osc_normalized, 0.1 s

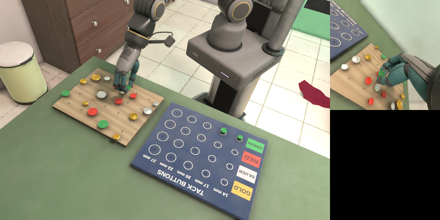R 579 48 66, 4 1 -100, 97 25 4, 14, tips 13 26 104, 20 54 105, 5 52 105. Base. Camera 863 470 553, -48 -45 -75, -74 66 7

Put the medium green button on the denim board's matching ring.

[-0.067, 0.134, 0.001, -0.001, -0.001, 0.076, 1.00, 0.000, 0.000, 0.000, 0.000, 0.000, 0.000, 0.000, 0.000, 0.000, 0.000, 0.000, 0.000]
